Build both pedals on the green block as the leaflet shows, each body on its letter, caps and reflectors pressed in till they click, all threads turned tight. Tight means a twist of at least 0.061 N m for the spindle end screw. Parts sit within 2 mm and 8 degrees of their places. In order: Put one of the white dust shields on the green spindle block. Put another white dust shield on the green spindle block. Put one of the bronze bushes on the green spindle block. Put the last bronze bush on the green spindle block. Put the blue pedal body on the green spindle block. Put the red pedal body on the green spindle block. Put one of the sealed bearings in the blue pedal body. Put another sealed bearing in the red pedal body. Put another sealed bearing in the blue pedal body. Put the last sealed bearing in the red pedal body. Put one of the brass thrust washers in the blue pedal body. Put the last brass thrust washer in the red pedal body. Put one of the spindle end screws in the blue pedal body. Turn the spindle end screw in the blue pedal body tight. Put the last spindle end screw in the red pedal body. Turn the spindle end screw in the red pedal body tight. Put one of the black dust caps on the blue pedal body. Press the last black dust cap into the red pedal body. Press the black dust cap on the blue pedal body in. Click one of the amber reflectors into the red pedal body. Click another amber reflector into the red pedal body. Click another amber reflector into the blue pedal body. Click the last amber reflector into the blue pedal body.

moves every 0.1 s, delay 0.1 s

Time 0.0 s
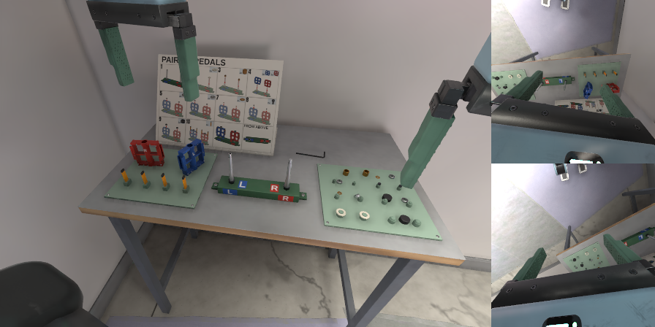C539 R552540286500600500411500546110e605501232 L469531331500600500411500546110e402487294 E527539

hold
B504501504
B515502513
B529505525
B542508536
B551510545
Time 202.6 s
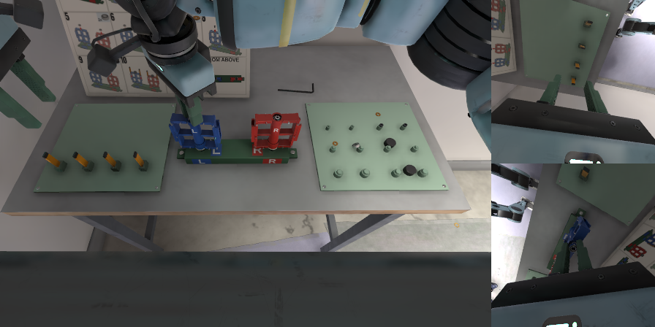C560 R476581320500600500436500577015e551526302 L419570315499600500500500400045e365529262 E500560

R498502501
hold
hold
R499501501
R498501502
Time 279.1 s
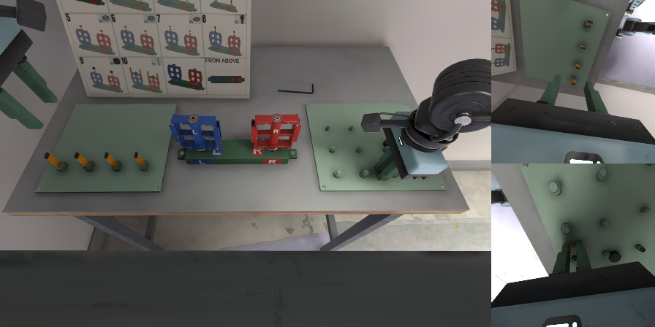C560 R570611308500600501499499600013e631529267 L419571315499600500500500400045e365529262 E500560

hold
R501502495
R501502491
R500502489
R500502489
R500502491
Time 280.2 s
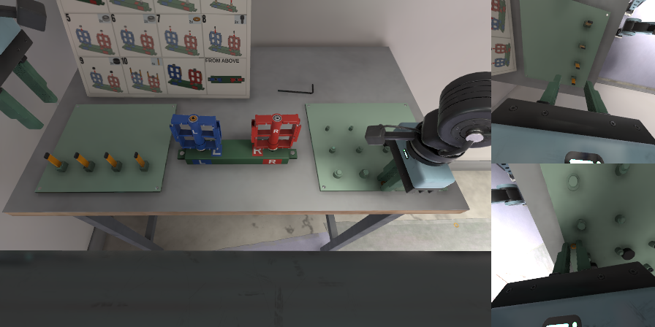C560 R571611301500600501499499600013e633530264 L419571315499600500500500400045e365529262 E500560

R501502497
R501502498499500500503
R500502499500500500503
R500502499500500500496
hold
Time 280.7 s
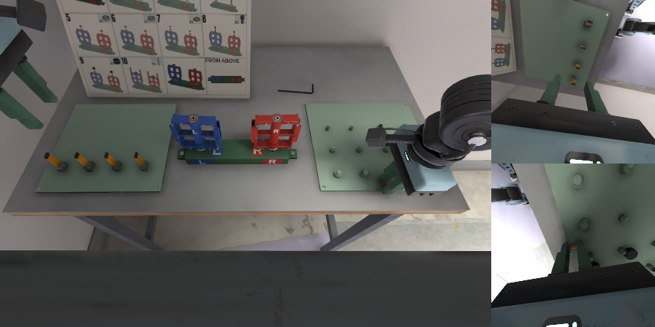C560 R571611301500600501499499600015e634530263 L419571315499600500500500400045e365529262 E500560

hold
hold
hold
hold
hold
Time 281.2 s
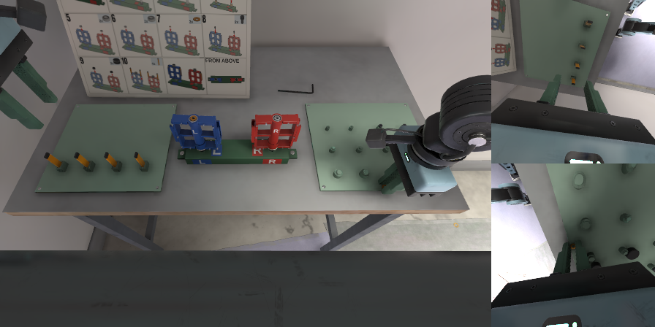C560 R571611300500600500499500600011e634530263 L419571315499600500500500400045e365529262 E500560

hold
R500501500
R500501499
R500501499
R500501499
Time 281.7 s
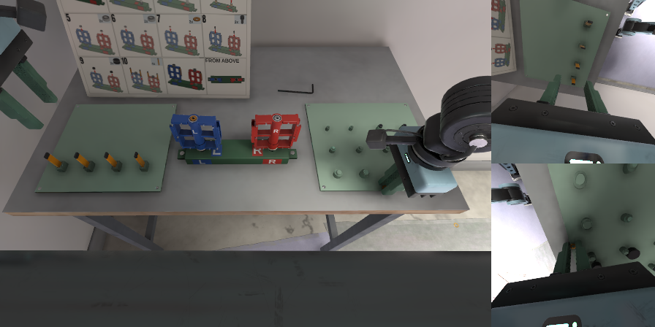C560 R571611300500600500499500600011e634530263 L419571315499600500500500400045e365529262 E500560

R500501499
hold
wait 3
R501501500
hold
hold
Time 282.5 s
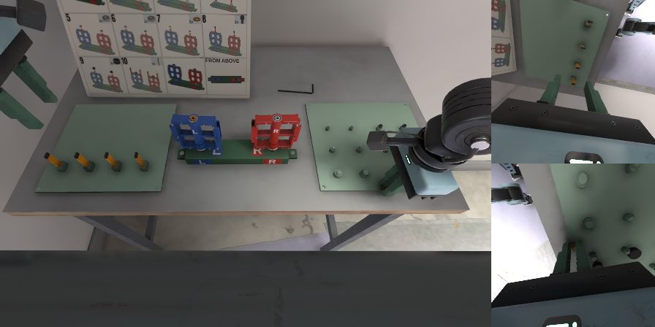C560 R571611299500600500499500600011e634530263 L419571315499600500500500400045e365529262 E500560

R500501500
hold
hold
hold
hold
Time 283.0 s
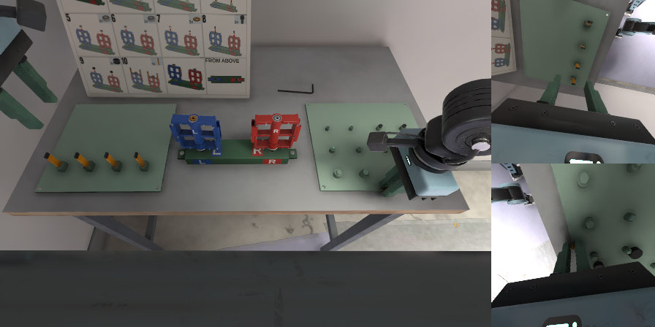C560 R571611299500600500499500600011e634530263 L419571315499600500500500400045e365529262 E500560

R500500500
hold
hold
hold
R500500501500500500507
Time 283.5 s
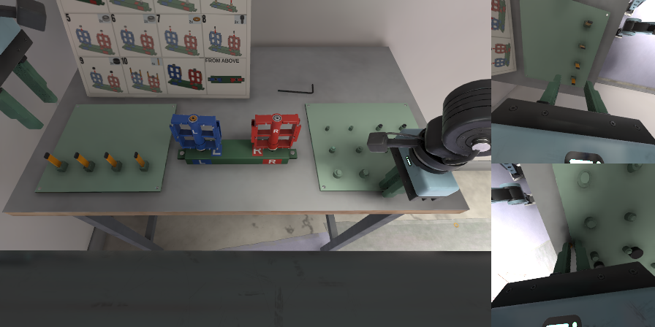C560 R571611298500600500499500600011e634530262 L419571315499600500500500400045e365529262 E500560

hold
hold
hold
hold
R500498500
R500495500
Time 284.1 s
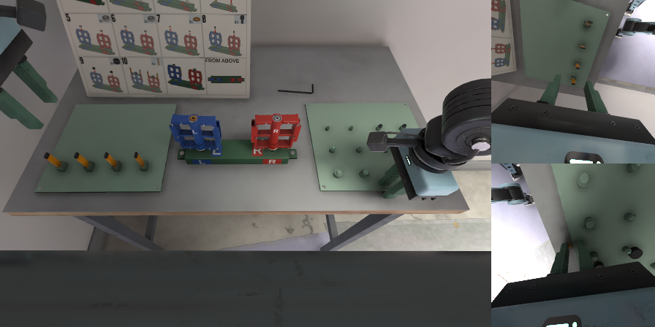C560 R570611299500600500499500600018e634530262 L419571315499600500500500400045e365529262 E500560

R499491500499497501500
R499489499497493503500
R498491499494485507500
R498495499491478509500
R497497498489473511500
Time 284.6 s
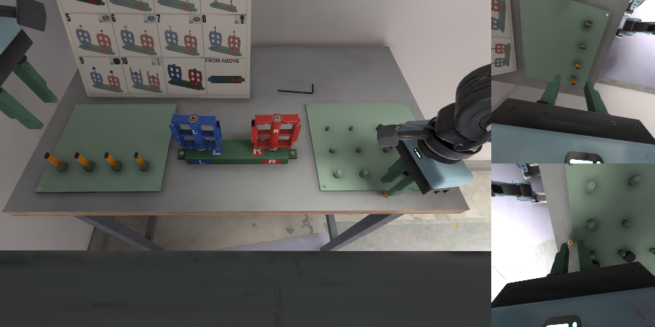C560 R570606298494600493483506598018e635529261 L419571315499600500500500400045e365529262 E500560

R497498498488471512500
R498498498488470512500e494500512
R499498498488470512500
R500498498488470512500
R500498498488471513500
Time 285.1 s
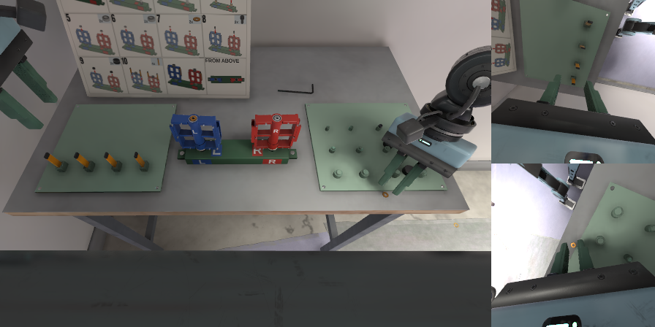C560 R569605297484592464433516572018e633531265 L419571315499600500500500400045e365529262 E500560

R500498498488471513500
R501497498488470512500
R502498498488470511500e481504523
R502498499489472511500
R502500499491477509500
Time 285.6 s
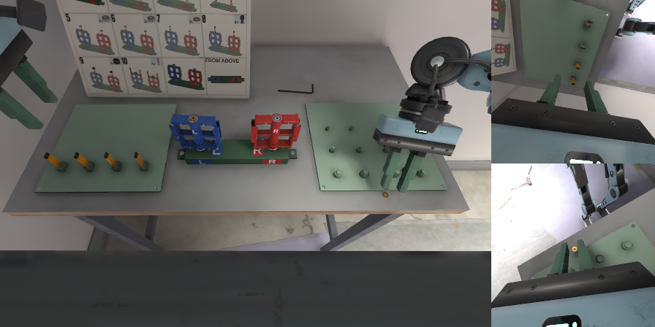C560 R570604296492578437403508523018e625534276 L419571315499600500500500400045e365529262 E500560

R501502499493483507500
R501505499496490504500
R501507500498496501500
R501506500
R500504500500499500500
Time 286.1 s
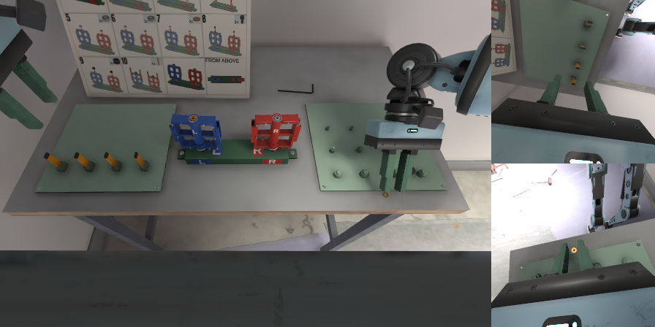C560 R570606296500571429400500500018e619537282 L419571315499600500500500400045e365529262 E500560

hold
R500501500
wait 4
R500502499
R500503497
R501504496
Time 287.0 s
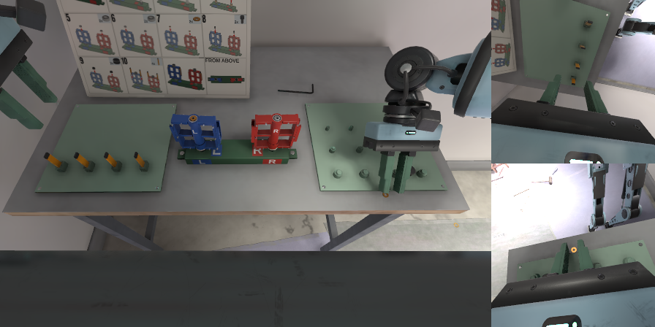C560 R570607296500571429400500500018e619538282 L419571315499600500500500400045e365529262 E500560

R501504497
R501504498
R501504498
R500503499
R500502500
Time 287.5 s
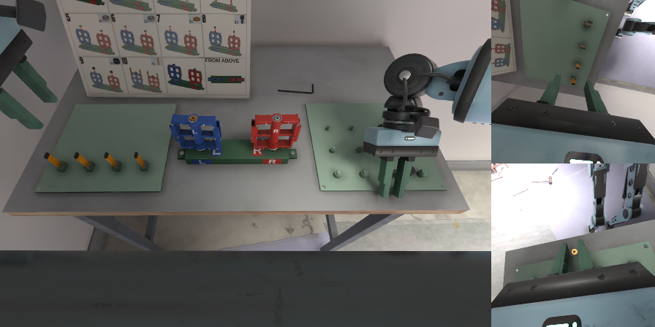C560 R571609294500571429400500500018e620539281 L419571315499600500500500400045e365529262 E500560

R500502500
R500502500
R500502500
R500502500
R500502500
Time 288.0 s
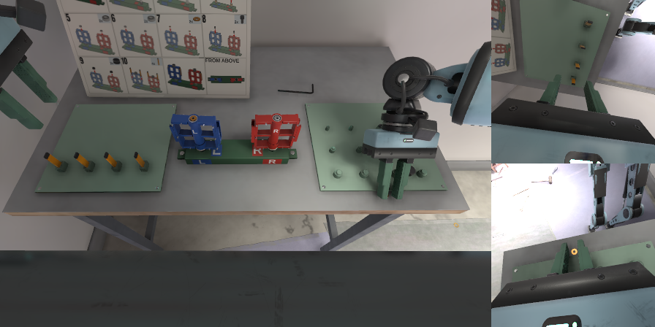C560 R571610294500571429400500500018e619540281 L419571315499600500500500400045e365529262 E500560

hold
R500501500
hold
R500500500
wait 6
R500500500500500500492
hold
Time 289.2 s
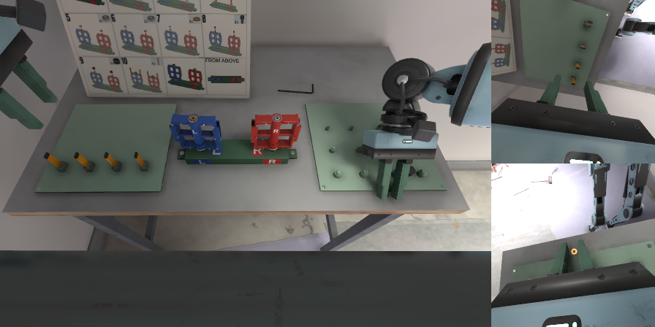C560 R571610294500571429400500500018e619540281 L419571315499600500500500400045e365529262 E500560

hold
hold
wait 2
R500498500
R500496500
R500490500
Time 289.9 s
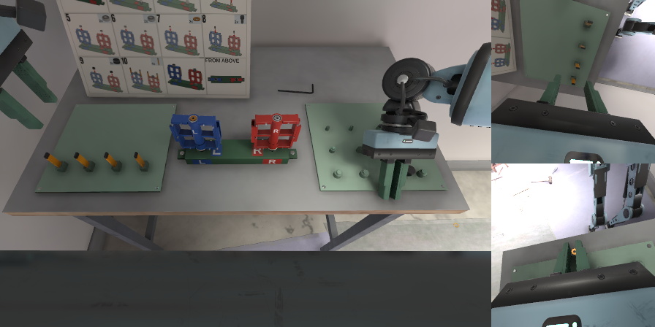C560 R571610294500571429400500500010e619540281 L419571315499600500500500400045e365529262 E500560

R498485501500501500500
R493478504500504500500
R486474508500508500500
R478471512500512500500
R472470515499515500500e492487507
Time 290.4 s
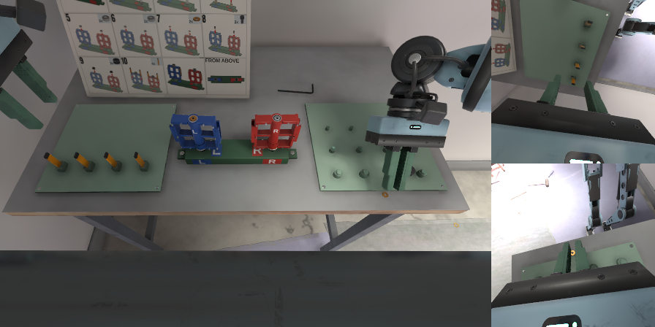C560 R567601296496571430400500506010e620536281 L419571315499600500500500400045e365529262 E500560

R469469518500517500500e491486507
R468471519500518500500e490489508
R466474521500518501500e489490508
R464478522499518501500e487491509
R462479523500518500500
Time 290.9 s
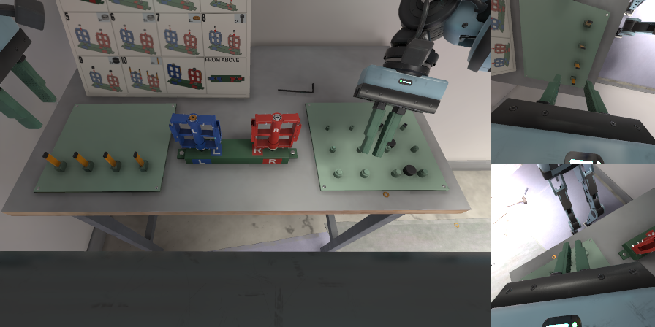C560 R551585305474571434407500536010e615530285 L419571315499600500500500400045e365529262 E500560

R462484523500518500500
R461487525500518500500
R461490525500517500500
R462495523500516501500
R466499519500515501500e485499509
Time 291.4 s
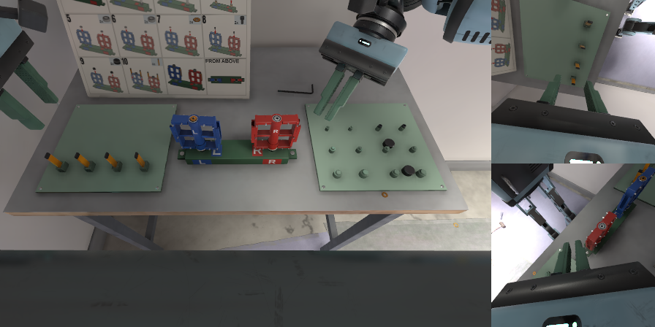C560 R530577319455571446424501565010e606528291 L419571315499600500500500400045e365530263 E500560

R475503512500510500500e488497506
R484503505501506500500
R491502501
R496504499
R498502499
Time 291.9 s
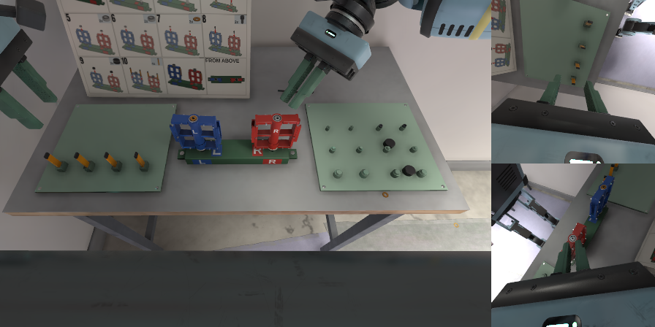C560 R518577324446571455436500576010e600527294 L419571315499600500500500400045e365529262 E500560

R499500499
R500500499
hold
hold
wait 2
R503498498501499499508
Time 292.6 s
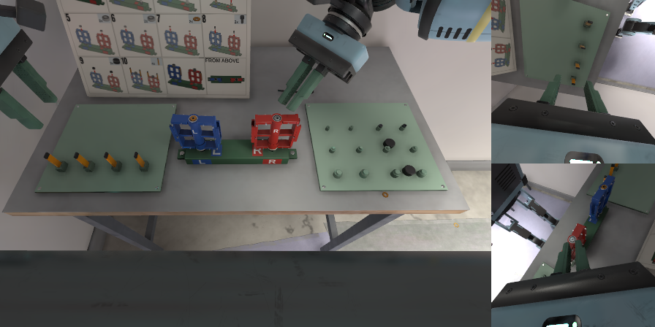C560 R517578324446571455435500576010e600527294 L419571315499600500500500400045e365529262 E500560

R509496494502497498500
R521497487505492495500
R532500481508488492500
R539504477511485490500
R543510475513483490500e523485481
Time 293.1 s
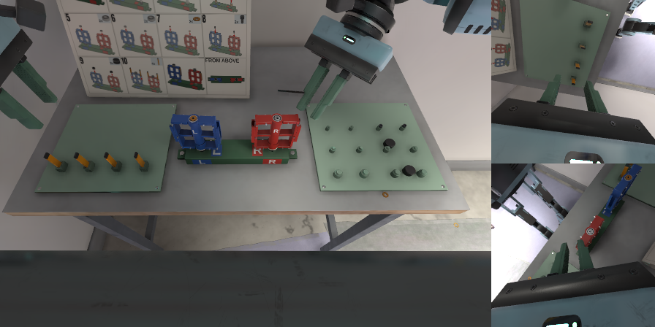C560 R528577318459579455426499567018e605523291 L419571315500600500500500400045e365529262 E500560

R545516475514482490500
R544519476515482490500
R542523477515482491500
R540525479515482493500
R538529481516483494500e526506473
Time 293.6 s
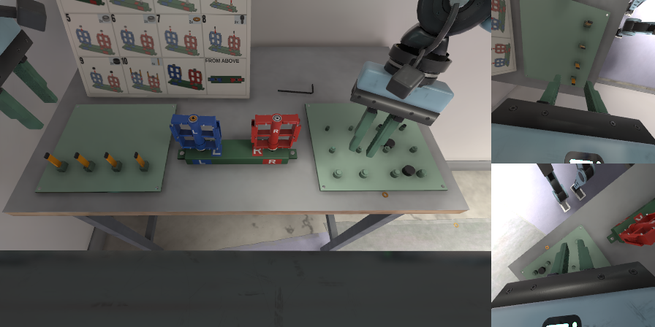C560 R551587305486595471408499538018e619520279 L419571315500600500500500400045e365530262 E500560

R535532483516483495500e527509471
R532531484515484496500e523513472
R528529486514485497500
R520524490510489497500
R512518494506494498500
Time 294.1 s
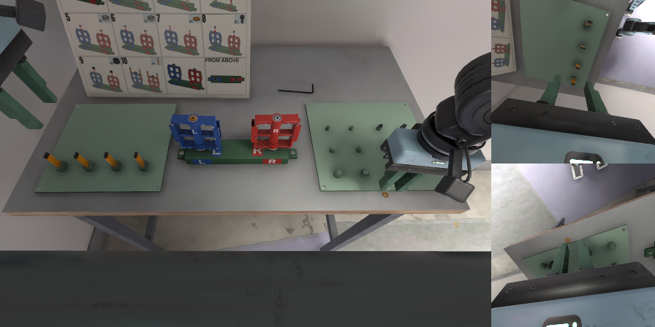C560 R568603296498600496400499509018e633526263 L419571315499600500500500400045e365529262 E500560

R505511498503497499500
R502506499
hold
R500501500
hold
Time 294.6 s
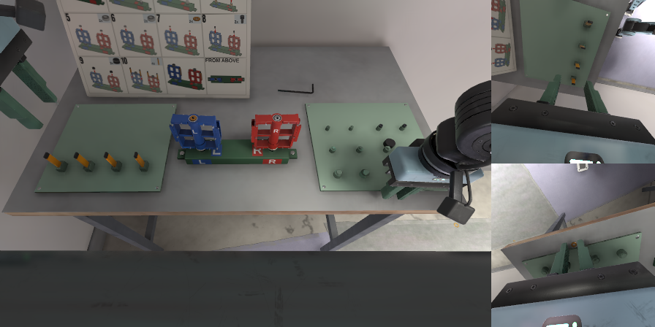C560 R570607295500600500400500505018e636529260 L419571315499600500500500400045e365529262 E500560

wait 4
R500501500
R500503500
R500505500
R500506500
R500506500
R500505501
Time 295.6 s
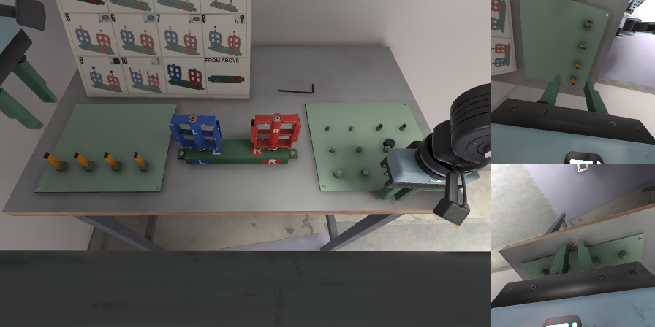C560 R570609295500600500400500505018e635530260 L419571315499600500500500400045e365529262 E500560

R500505501
R500505500500501500500
R500504499
R500503500
R500503500
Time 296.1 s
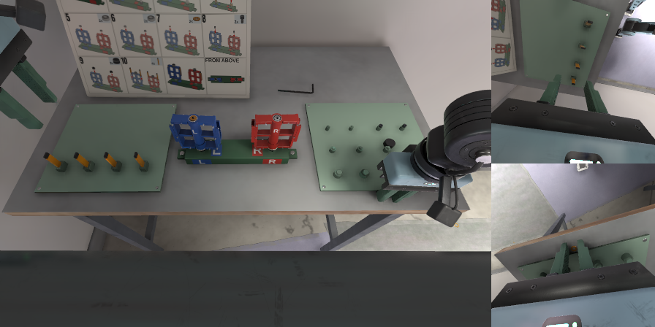C560 R570612295500600500400500506018e635531261 L419571315499600500500500400045e365529262 E500560

R500500500
hold
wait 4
R500501500
R500501500500500500496
hold
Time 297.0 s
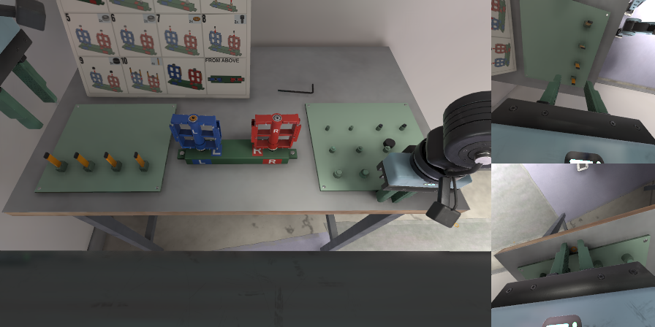C560 R570612295500600500400500506018e635531261 L419571315499600500500500400045e365529262 E500560

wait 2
R500501500500501500500
R501501500500504500500
R503501500500506500500
R505501500500507500500
R506501499500509500500
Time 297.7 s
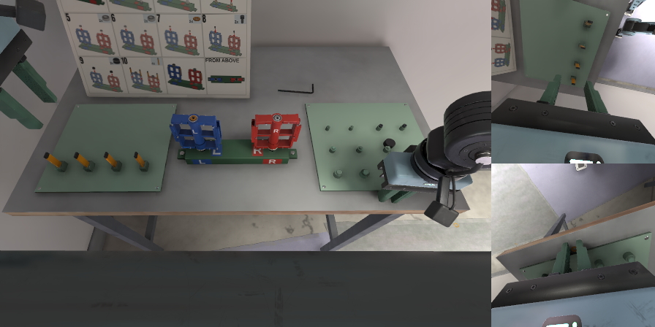C560 R571612295500600500401500511014e635531261 L419571315499600500500500400045e365529262 E500560

R508501498500511500500
R508501498500514500500
R508501498500516500500
R507501498500517500500
R505501498500517500500
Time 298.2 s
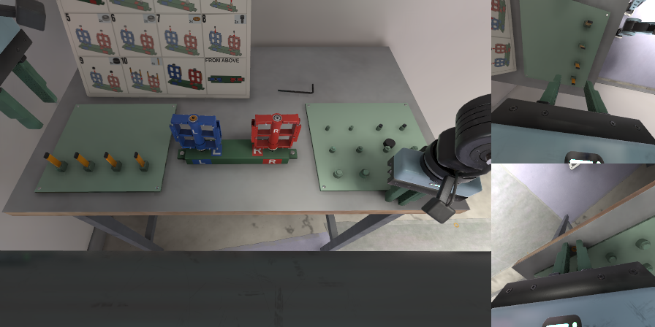C560 R575612294500600500406500533014e638533256 L419571315499600500500500400045e365529262 E500560

R503501498500518500500
R502501498500518501500
R502501498500518501500
R502501498500518500500
R501501498500518500500
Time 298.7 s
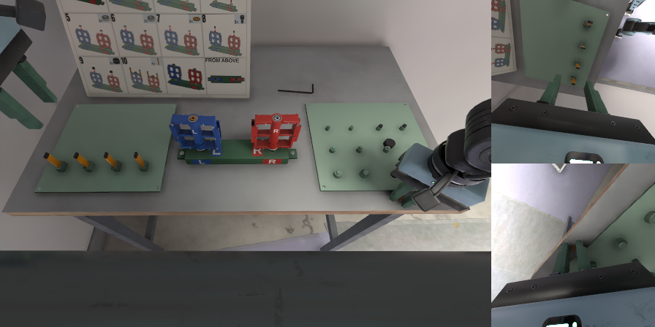C560 R576612293499600500422499562013e639534253 L419571315499600500500500400045e365529262 E500560

R501501498500518500500
R500501498500518500500
R500501498499518501500
R500501499500518501500
R501501499500518500500
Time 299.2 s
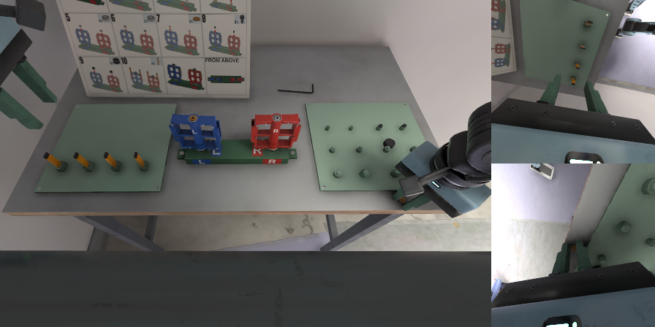C560 R577612292500600500447500585014e640535252 L419571315499600500500500400045e365529262 E500560

R501501498500518500500
R501500498500518500500
R501500498500517501500
R501501499500517501500
R501501498500517500500
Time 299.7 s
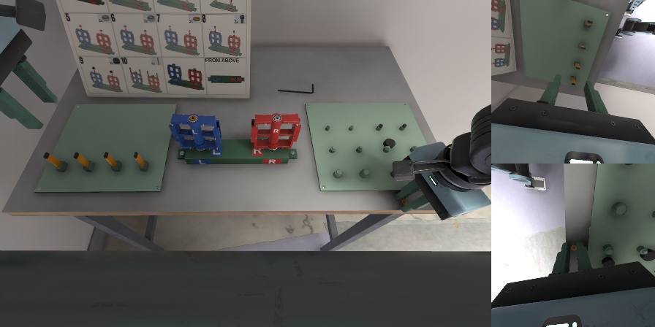C560 R578612292499600500478500597014e640536251 L419571315499600500500500400045e365529262 E500560

R501501497500514500500
R500500496500509500500
R500501496500505500500
R500501498
hold
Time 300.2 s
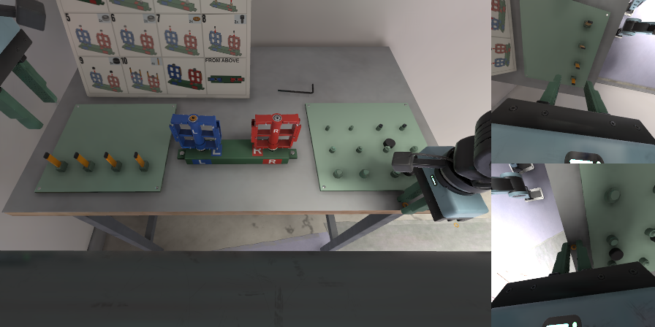C560 R578612290500600501499499600013e641537249 L419571315499600500500500400045e365529262 E500560

hold
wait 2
R500500499
R500500499499499500503
R500500500500499500497
R500500501500500500500
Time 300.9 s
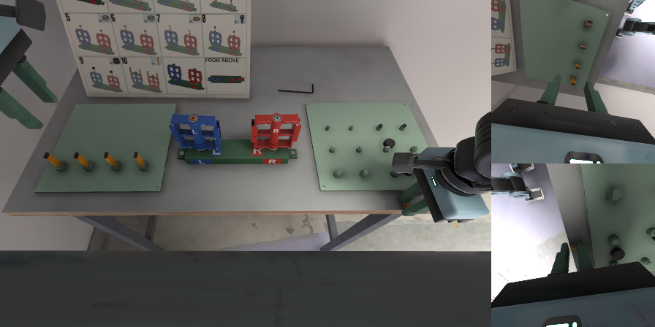C560 R578612290500600500499500600016e641537249 L419571315499600500500500400045e365529262 E500560

hold
hold
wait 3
R500500499
hold
R500500498
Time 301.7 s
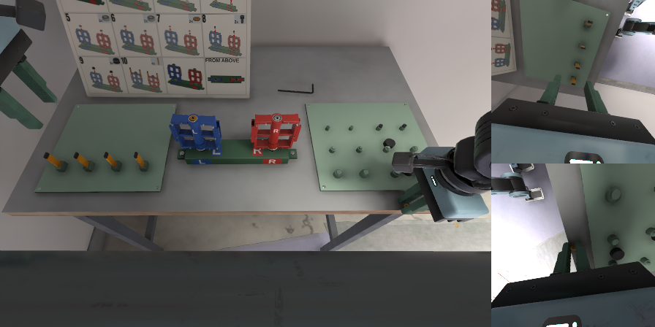C560 R578612290500600500499500600011e641537249 L419571315499600500500500400045e365529262 E500560

R500500498
R500500498
R500500498
hold
hold
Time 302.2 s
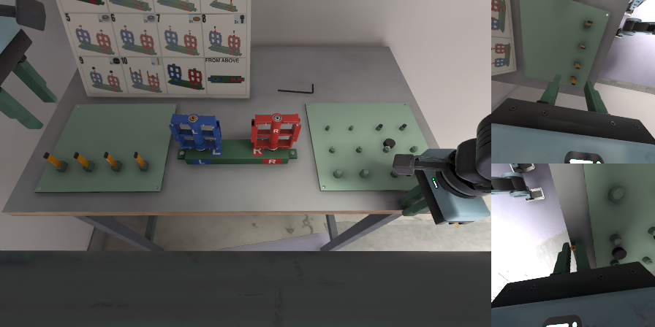C560 R578612289500600500499500600011e641537249 L419571315499600500500500400045e365529262 E500560

hold
hold
R500500499
hold
hold
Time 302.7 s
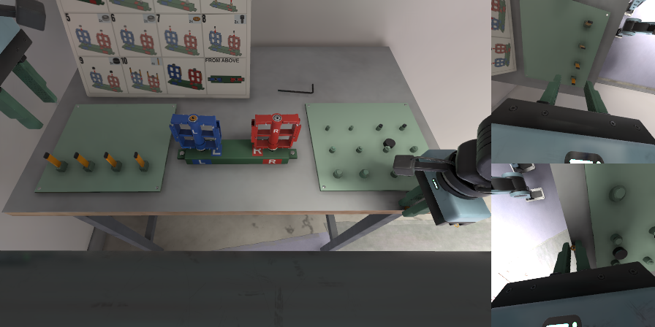C560 R578612289500600500499500600011e641537248 L419571315499600500500500400045e365529262 E500560

hold
hold
hold
hold
hold
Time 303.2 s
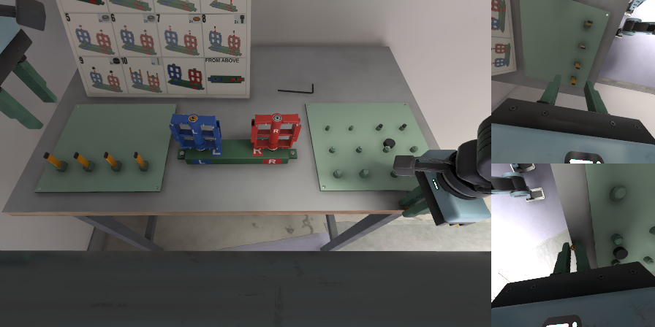C560 R578612289500600500499500600011e641537248 L419571315499600500500500400045e365529262 E500560

hold
hold
hold
R500500501
hold
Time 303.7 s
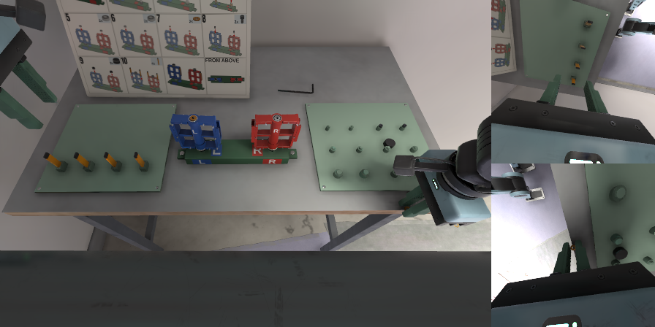C560 R578612289500600500499500600011e641537248 L419571315499600500500500400045e365529262 E500560

hold
hold
hold
hold
hold
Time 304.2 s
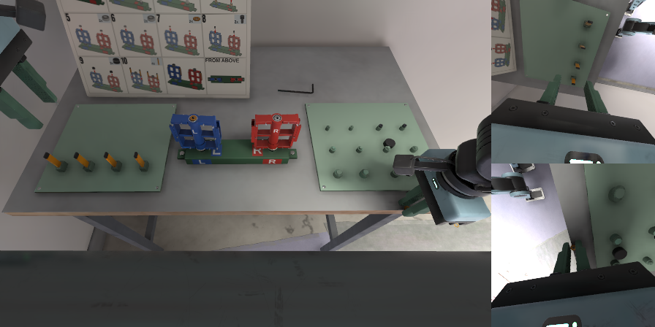C560 R578612289500600500499500600011e641537248 L419571315499600500500500400045e365529262 E500560

R500501500500500500507
hold
hold
hold
R500500501
R500497500
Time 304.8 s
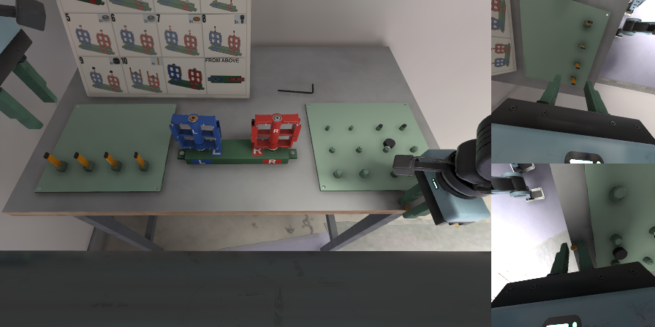C560 R578612289500600500499500600018e641537249 L419571315499600500500500400045e365529262 E500560

R500493500
R500490500499496502500
R499489499497492504500
R499491499493485506500
R499494499490477509500
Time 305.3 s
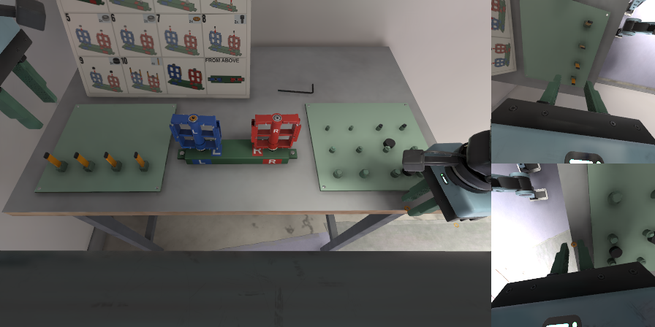C560 R578608289496600497491503600018e642536247 L419571315499600500500500400045e365529262 E500560

R498497498489473511500
R498498497488471512500
R499498498488470512500e494496516
R500498498488470512500
R500498498488470512500
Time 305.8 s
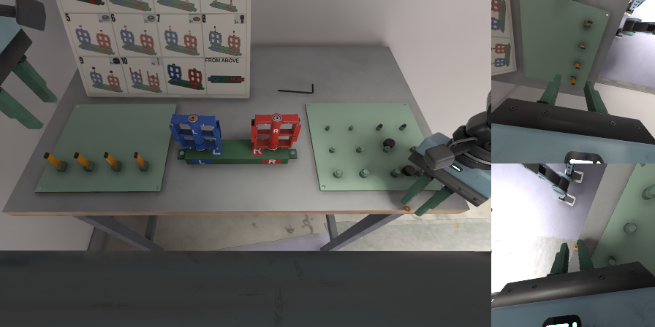C560 R577606288484594470441515579018e640536251 L419571315499600500500500400045e365529262 E500560

R500498497488470513500
R501497498488471513500
R502497498488471512500
R502498498488471511500e486501524
R502498498489472511500
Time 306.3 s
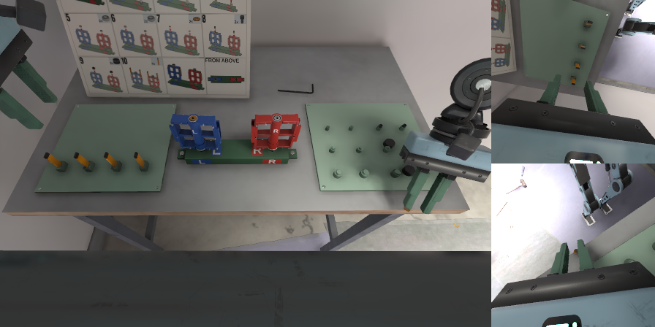C560 R578605287488580441406510532018e634537263 L419571315499600500500500400045e365529262 E500560

R502500499491477509500
R502503500494484506500
R502505500496491503500
R501506500498496501500
R500505499
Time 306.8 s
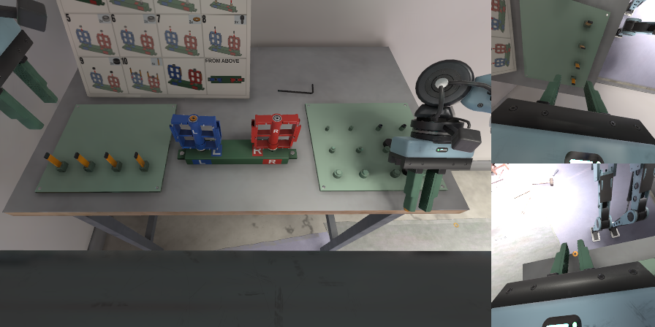C560 R579606286500571429400500501018e628539272 L419571315499600500500500400045e365530262 E500560

R500504500500499500500
hold
R500501500
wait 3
R500501500
R501502500
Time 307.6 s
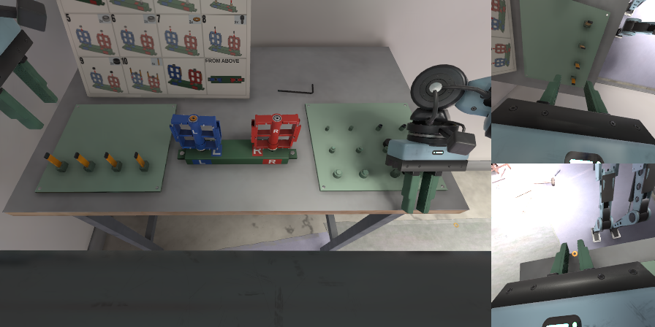C560 R579607286500571429400500499018e628540273 L419571315499600500500500400045e365530262 E500560

R501504500
R501505500
R500505499
R500504499
R500504500
